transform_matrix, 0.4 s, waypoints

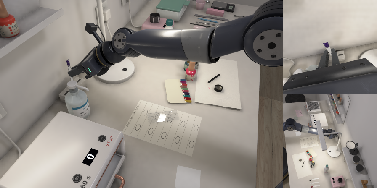R 679 522 99, 48 66 -57, 78 -63 -7, 12. Camera 81 551 551, 65 -28 -70, -40 -92 0
matrix: 0.407 0.776 0.482 0.679 0.410 -0.626 0.663 0.522 0.816 -0.072 -0.573 0.099; gripper: 0.012

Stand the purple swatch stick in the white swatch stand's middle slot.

matrix: 0.401 0.776 0.486 0.680 0.412 -0.627 0.661 0.523 0.818 -0.064 -0.571 0.096
